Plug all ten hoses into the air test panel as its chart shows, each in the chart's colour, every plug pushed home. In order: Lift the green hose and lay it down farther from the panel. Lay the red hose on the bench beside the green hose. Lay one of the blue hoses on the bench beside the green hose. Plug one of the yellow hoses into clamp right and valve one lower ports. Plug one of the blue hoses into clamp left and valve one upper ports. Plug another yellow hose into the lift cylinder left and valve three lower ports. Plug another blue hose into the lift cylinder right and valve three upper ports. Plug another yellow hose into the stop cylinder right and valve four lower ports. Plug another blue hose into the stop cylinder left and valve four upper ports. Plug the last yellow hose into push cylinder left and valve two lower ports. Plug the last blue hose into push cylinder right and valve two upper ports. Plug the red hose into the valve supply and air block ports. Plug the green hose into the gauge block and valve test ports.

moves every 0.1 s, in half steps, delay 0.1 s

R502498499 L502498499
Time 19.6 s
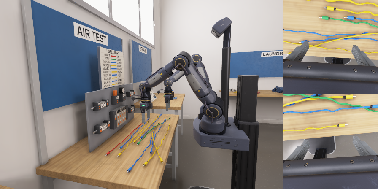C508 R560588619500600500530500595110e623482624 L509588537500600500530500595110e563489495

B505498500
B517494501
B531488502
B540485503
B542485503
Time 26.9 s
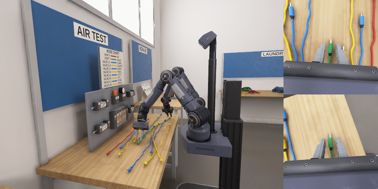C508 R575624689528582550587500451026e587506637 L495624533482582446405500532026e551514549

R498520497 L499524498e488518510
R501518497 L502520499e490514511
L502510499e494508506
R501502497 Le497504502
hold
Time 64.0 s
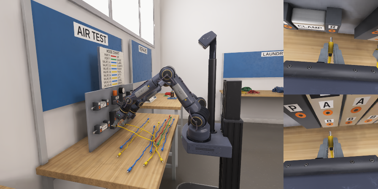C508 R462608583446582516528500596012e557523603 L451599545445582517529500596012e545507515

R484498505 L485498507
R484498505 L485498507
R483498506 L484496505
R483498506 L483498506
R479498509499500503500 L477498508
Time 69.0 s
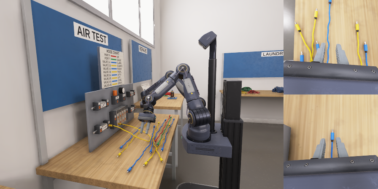C508 R516609682513582556598499479026e569514627 L505603508479582446407500536026e578504553

R511540524501510502500 L511582491500490500500
R503536505 L497582499500496500500
R503532501 L479572504
R502524499500500500500 L460548512
R501514497 L441522516
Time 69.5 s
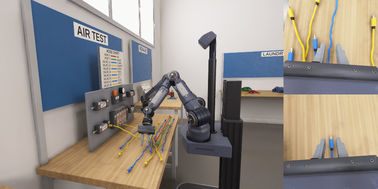C508 R518620687516582555596500471026e564521631 L504624508484582444404500528026e563517562

R501506497 L434504519
R502504499 L431498518
R502504499 L429498519
R502504499 L428498520
R502504499 L429500519
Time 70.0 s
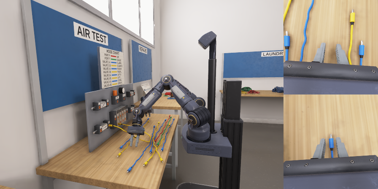C508 R517622687516582555596500471026e562522631 L485625513484582445404500528026e552524562

R502504499e497506507 L429500519
R502504499e497506507 L433498517
R502504499e496506505 L438498518
L456500514
R502500499 L480500506
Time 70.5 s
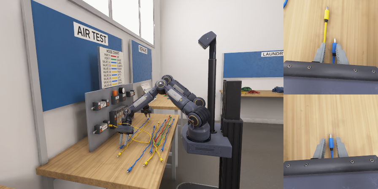C508 R517624687516582555596500471026e562523632 L467625519484582445404500528026e541532560

hold
hold
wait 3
R501498497
hold
R501498497
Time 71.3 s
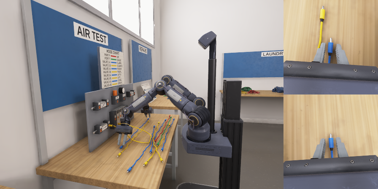C508 R517624687516582555596500471026e562523632 L466625519483582445404500529026e540533560

hold
hold
R502510499502502499500 L502502499499500498500
R503522498 L502508499
R503526498 L502516499
R502518499 L503518498
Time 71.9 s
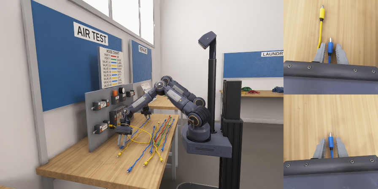C508 R517627687517582555596500470026e560525631 L465627519483582445404500529026e540534560

R502510499
L503504498
hold
hold
L502500499497500499474
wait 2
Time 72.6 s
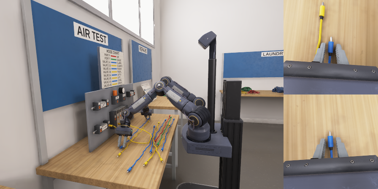C508 R517629687517582555596500470026e559526631 L466629519484582445404500529026e539535560

hold
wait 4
R502498499500500500474
hold
hold
hold
